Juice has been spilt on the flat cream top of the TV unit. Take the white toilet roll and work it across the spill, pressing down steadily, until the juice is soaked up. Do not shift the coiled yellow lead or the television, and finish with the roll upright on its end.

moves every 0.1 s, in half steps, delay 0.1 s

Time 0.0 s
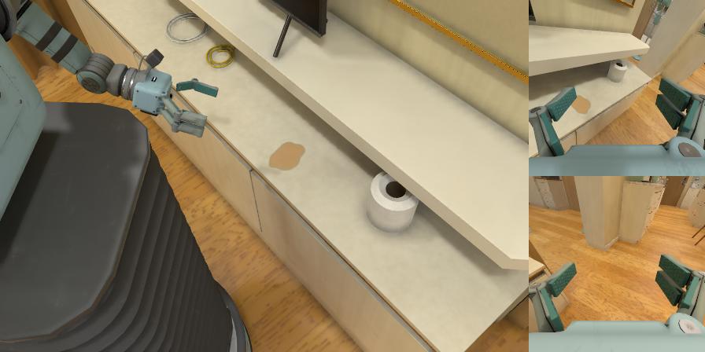C556 R466672244586529457457493410120e361632273 L460676413593532481491469405120e374607429

hold
L511494496504496497500
L528484491508488493500
L551470487511482490500
L569458480515478487500
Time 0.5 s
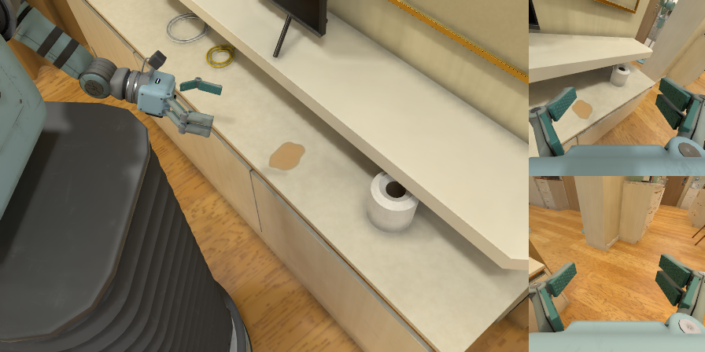C556 R466672244586529457457493410120e361632273 L464674412595529488496473404120e373609427

L582450477517474488500
L585446479517476488500
L589448480515476492500
L593454482513478495500
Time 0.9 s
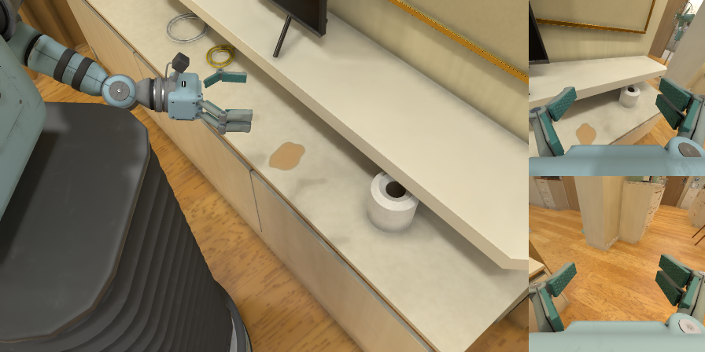C556 R466672244586529457457493410120e361632273 L482663407597521509512486402120e375620418

L598466480511480501500
L600478477509484509500
L596492466507494519500
L590504454502504523500
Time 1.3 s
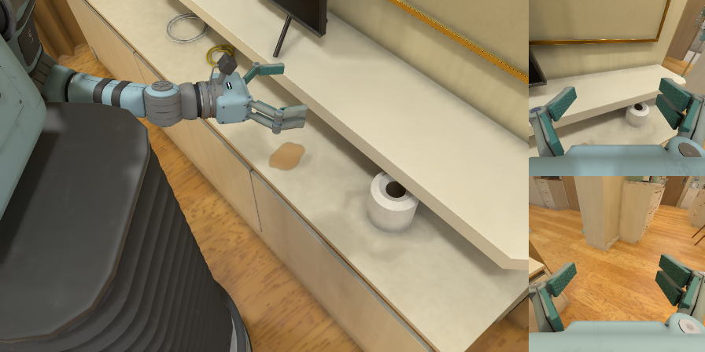C556 R466672244586529457457493410120e361632274 L504657403594522525527495404120e389636402

L584508440499512526500
L576508428499522526500
L561504432499524521500
L544500446499522515500
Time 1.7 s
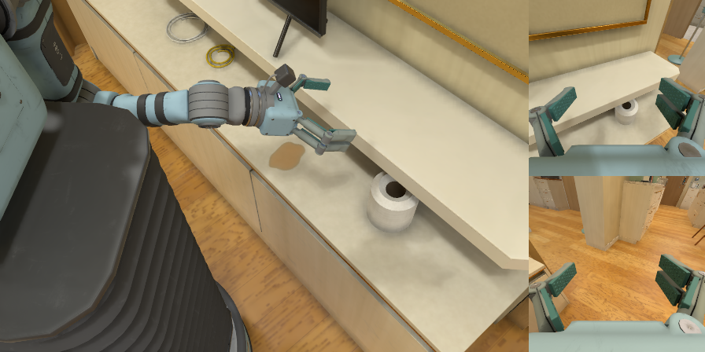C556 R466672244586529457457493410120e361632274 L522658389591538517518500402120e409644389

L524500467498516510500
L508500488
hold
hold
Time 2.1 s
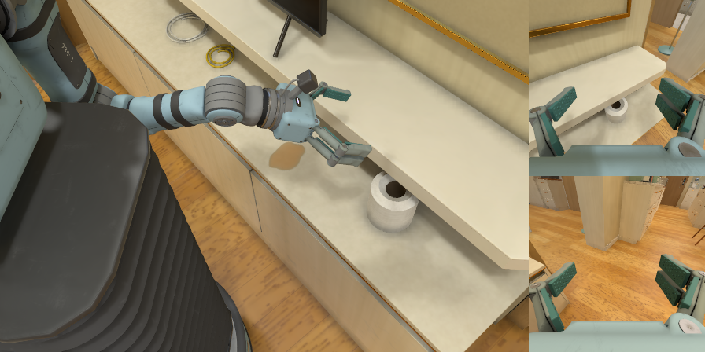C556 R466672244586529457457493410120e361632273 L527658383590544509510500400120e417645386

hold
hold
L500502500
R500506500 L500506500
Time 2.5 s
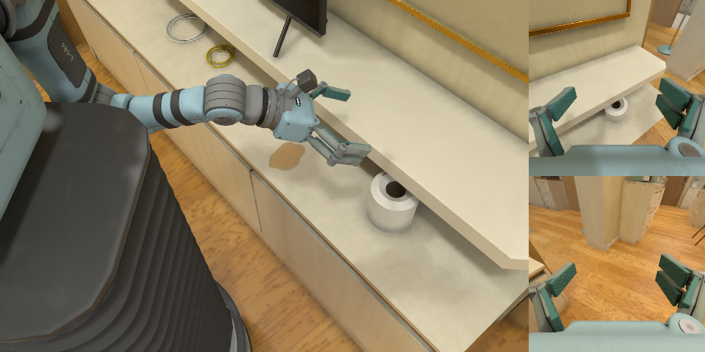C556 R466672244586529457457493410120e361632273 L527658383590544508509500400120e417645386

R500514500e500514500 L500514500e501514498
R500524500e498528499 L500524500e501528498
R498534499e498538499 L500534500e500540500
R500540500e500540500 L500540500e500542500
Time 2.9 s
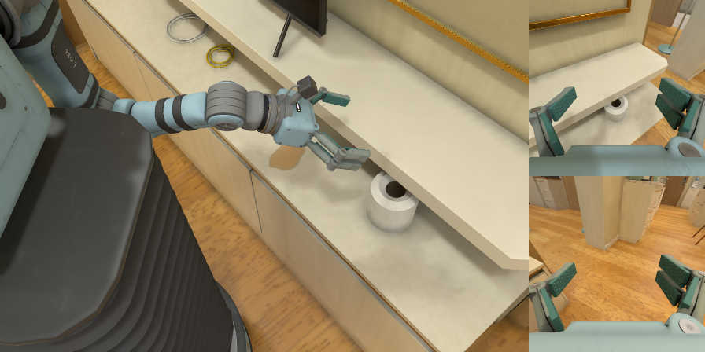C556 R466676244586529457457493410120e362635273 L527663383590544508510500400120e416648386

R500548500e502542501 L500546500e498542499
R500552500e504544502 L500550500e498540499
R500548500e502542501 L500546500e498542499
R499540502e499540502 L500540500e500542500
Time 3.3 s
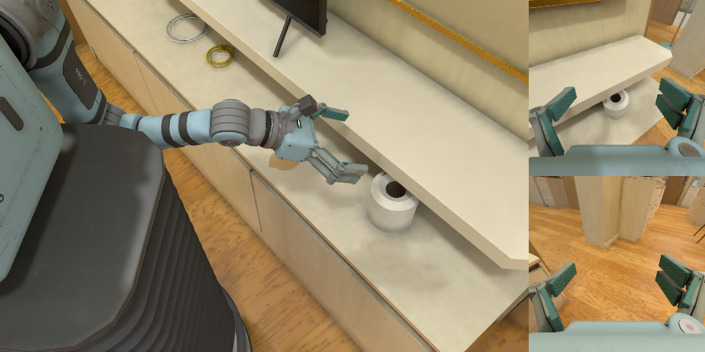C556 R466687244586529457457493410120e362644273 L527673383590544508509500400120e416657386

R497538501e497538501 L500538500e500540500
R498540499e500540500 L499540502e500540500
R500538500e498540499 L499538502e500540500
R500540500e500540500 L500540500e501542498
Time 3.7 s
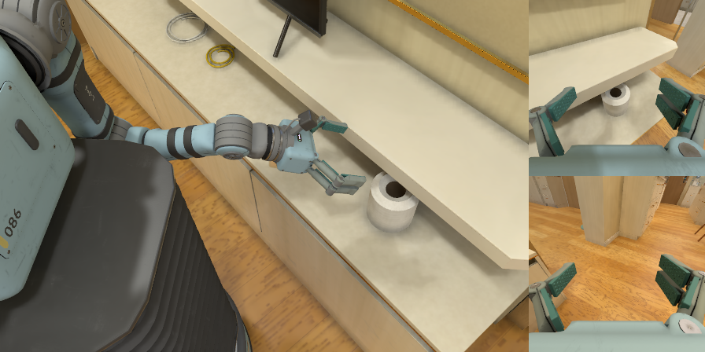C556 R466696244586529457457493410120e362653274 L526682383590544508510500400120e416666386

R500540500e500540500 L500540500e501542498
R500540500e500540500 L500540500e501540498
R500540500e500540500 L500538500e501540498
R500540500e500540500 L500540500e501540498
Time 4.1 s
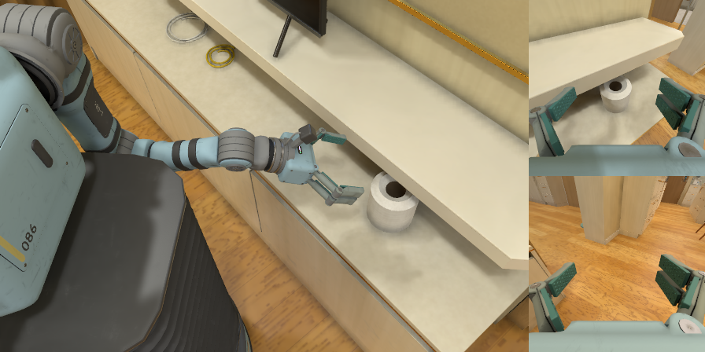C556 R466705244586529457457493410120e362662274 L527691383590544508510500400120e416675386

R500538500e498540499 L500540500e500540500
R500540500e500540500 L500540500e500540500
R500540500e500540500 L500538500e500540500
R500540500e500540500 L500540500e501542498
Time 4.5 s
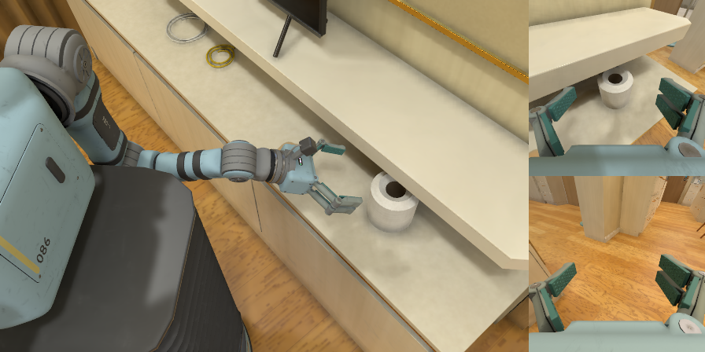C556 R466714244586529457457493410120e362671274 L527700383590544508509500400120e416683386

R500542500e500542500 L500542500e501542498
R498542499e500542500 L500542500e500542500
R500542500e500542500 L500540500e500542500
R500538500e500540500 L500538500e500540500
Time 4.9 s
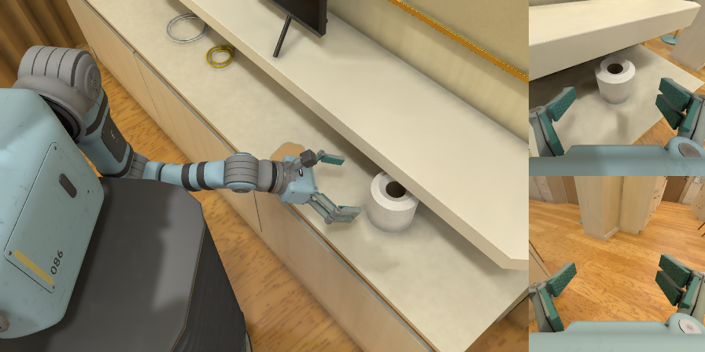C556 R466723244586529457457493410120e362680274 L527709383590544508509500400120e416693386

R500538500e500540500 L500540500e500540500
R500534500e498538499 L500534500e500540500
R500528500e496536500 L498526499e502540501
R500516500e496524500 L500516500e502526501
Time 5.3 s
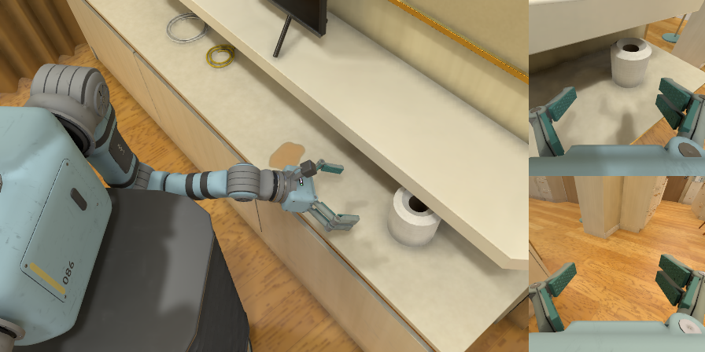C556 R466731244586529457457493410120e362689273 L527717383590544508509500400120e416701386

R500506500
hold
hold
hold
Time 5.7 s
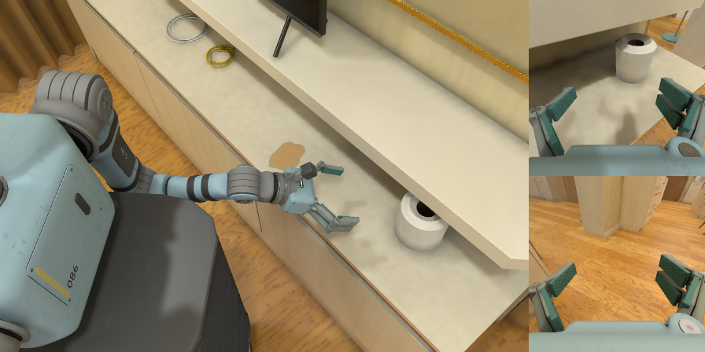C556 R466732244586529457457493410120e361692273 L527718383590544508509500400120e417705386

hold
L513500491501502498500
L528500482501504494500
L534500479502506492500
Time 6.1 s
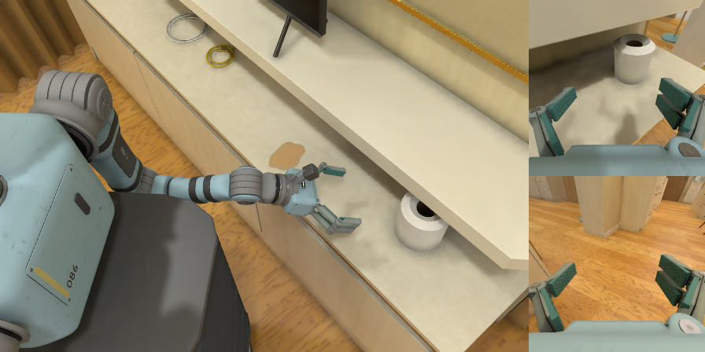C556 R466732244586529457457493410120e361692273 L529718382590543508508500400120e418705386

L534498479500506491500
L537498478500506491500
L537498478500506491500
L534498479500506491500
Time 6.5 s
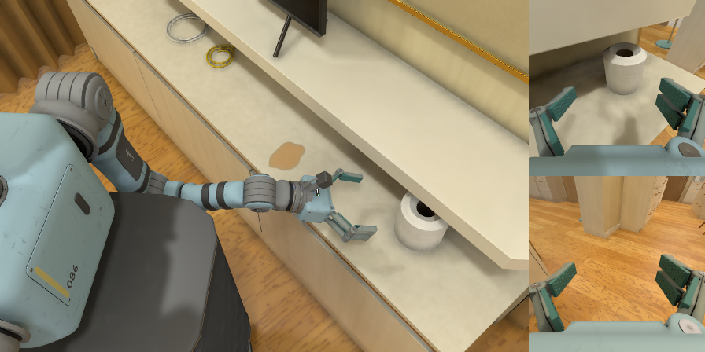C556 R466732244586529457457493410120e361692273 L537718377593537504505500400120e423704382

L528498482501506494500
L516500490
hold
hold
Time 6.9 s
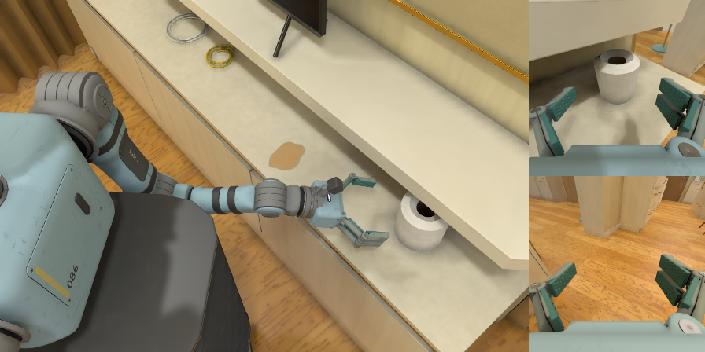C556 R466732244586529457457493410120e361692273 L542718374594533502502501400120e428704380

hold
L520510501499500497500
L540520499
L556528498
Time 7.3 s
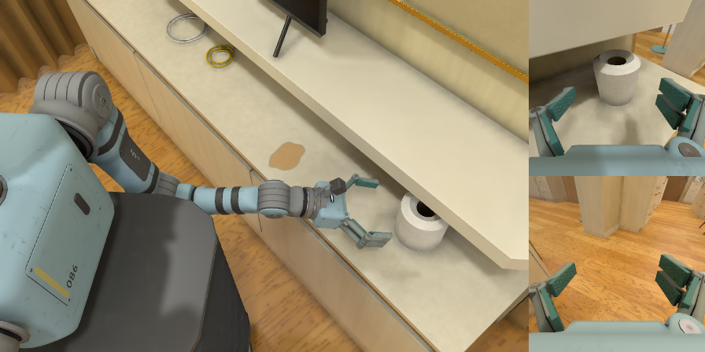C556 R466732244586529457457493410120e361692273 L545719374595532502502500400120e429704380

L564530500
L562528501
L560524500
L551520500
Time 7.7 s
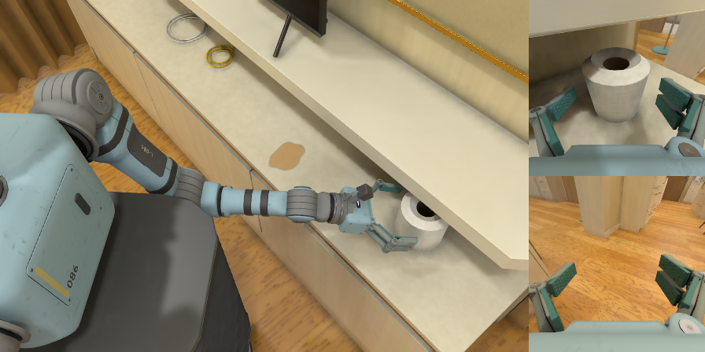C556 R466732244586529457457493410120e361692273 L558726374595532502502500400120e443700379

L545516499
L536514499
L529510499
L516506499
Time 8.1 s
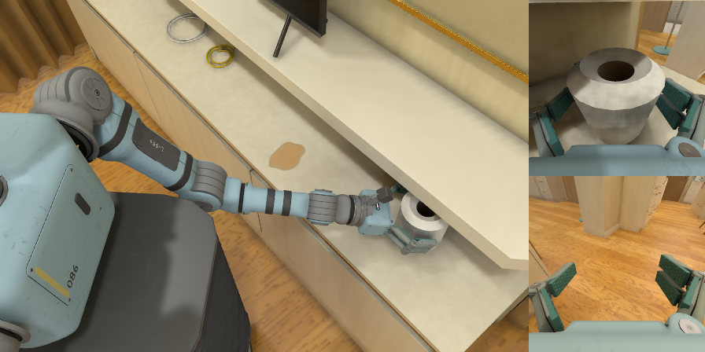C556 R466732244586529457457493410120e361692273 L568729374595532502502500400120e455694379

L505504498
hold
hold
L500500500500500500460
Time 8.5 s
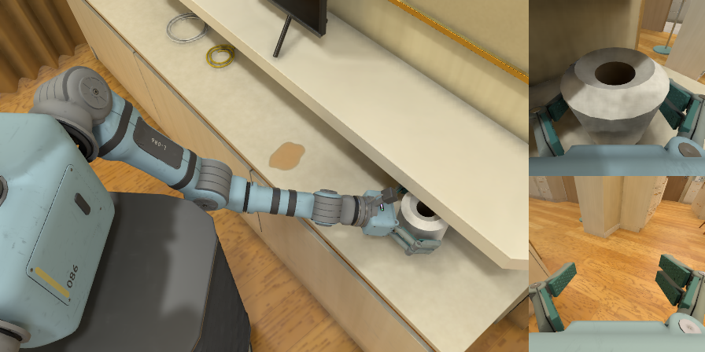C556 R466732244586529457457493410120e361692273 L569729374595532502502500400120e458692378

hold
hold
hold
hold
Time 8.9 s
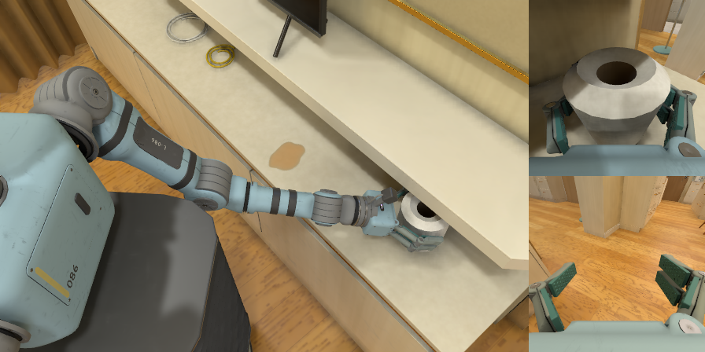C556 R466732244586529457457493410120e362692273 L569729374595532502502500400101e458692378

hold
L499498502
L487482509500498500500
L471468519
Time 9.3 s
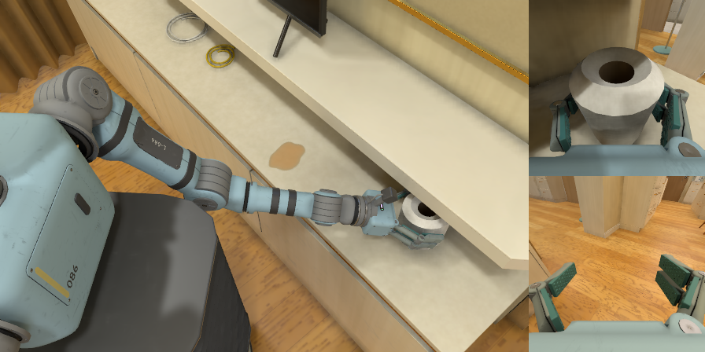C556 R466732244586529457457493410120e362692273 L569729375595532502502500400092e457692378

L448470531500494500500
L430480544501490498500
L423492550499488497500
L420498551499488497500
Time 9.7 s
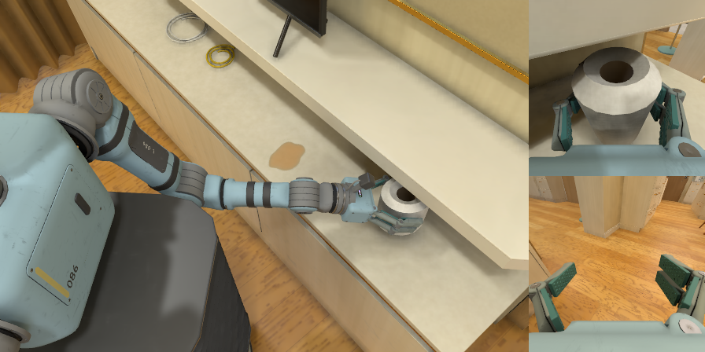C556 R466732244586529457457493410120e362692273 L556724382594533506507500400089e444699382

L420500551501488498500
L425500551503488499500
L425500551503488499500
L426500549501488498500
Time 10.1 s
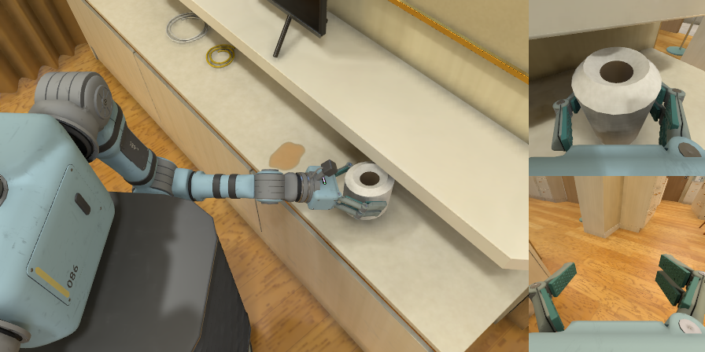C556 R466732244586529457457493410120e362692273 L538724392593533514514500401088e427703390

L427500547500488500500
L427500547500488500500
L427500547501488498500
L429502546503488499500
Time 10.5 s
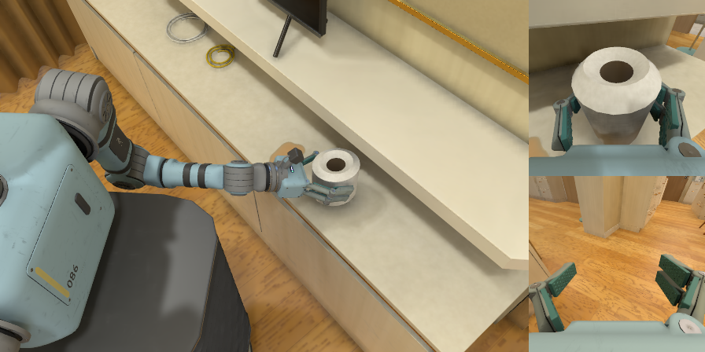C556 R466732244586529457457493410120e362692273 L522724402592533520522499402088e411702399

L433510543503488499500
L442518539501490498500
L458526529500492500500
L474528518
